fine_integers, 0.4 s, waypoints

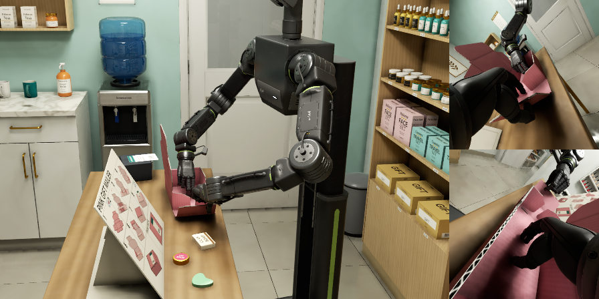R 376 -118 15, 8 0 -100, 14 99 1, 37, tips 12 14 104, 20 66 105, 5 61 104, -8 34 51, -18 34 46. L 375 98 56, 0 -39 -92, -5 92 -39, 11, tips 13 -19 91, 15 -50 92, 5 -36 62, -8 -34 56, -18 -33 50. Base. Camera 801 1561 768, -30 -90 -32, -95 31 1
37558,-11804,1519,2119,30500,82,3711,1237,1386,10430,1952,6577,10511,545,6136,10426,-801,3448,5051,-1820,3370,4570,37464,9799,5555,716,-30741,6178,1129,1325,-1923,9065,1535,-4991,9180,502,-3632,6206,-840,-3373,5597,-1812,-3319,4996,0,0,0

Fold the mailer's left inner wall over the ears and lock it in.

37509,-11933,377,2077,30521,139,2251,1242,1986,10423,1952,6271,10511,549,6143,10422,-807,3457,5014,-1768,3362,4644,37545,9853,5446,544,-30544,7245,842,1435,-2019,9067,1551,-4605,9199,568,-3699,6224,-847,-3457,5554,-1792,-3318,4987,3,0,0
